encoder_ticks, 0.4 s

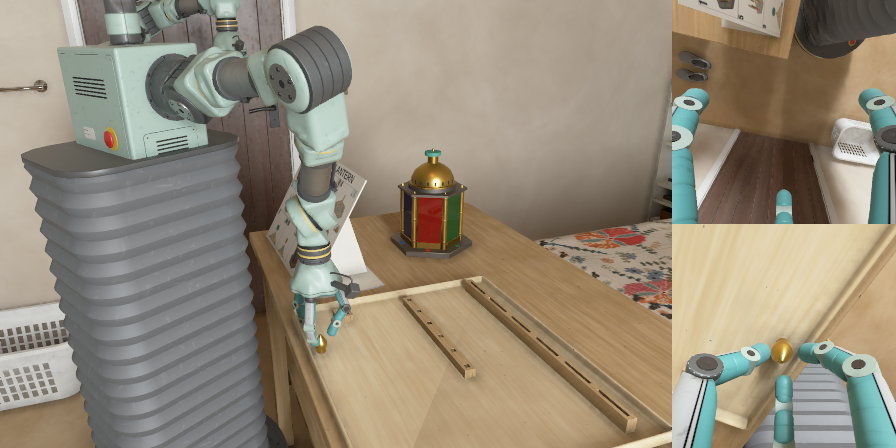R joints 38 106 -112 133 -159 39 77, 75 -473 830, 0 0 -100, -87 50 0, 31, tips 0 -24 147, 21 12 147, -20 12 147. L joints 117 43 -91 113 -106 121 -136, 409 189 1204, 0 0 -100, -98 -22 0, 142, tips 0 82 147, 71 -41 147, -71 -41 147. Torso joints 436. Base. Camera -514 -1111 1371, 67 66 -35, 69 -72 -4
2485,3255,773,3560,242,2494,2922,31,0,-24,147,21,12,147,-20,12,147,3382,2534,1008,3339,843,3419,496,142,0,82,147,71,-41,147,-71,-41,147,436,0,0,2048

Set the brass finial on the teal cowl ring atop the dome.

2502,3206,734,3519,205,2484,2970,31,0,-23,147,21,12,147,-20,12,147,3382,2534,1008,3339,843,3419,495,142,0,82,147,71,-41,147,-71,-41,147,436,0,0,2048
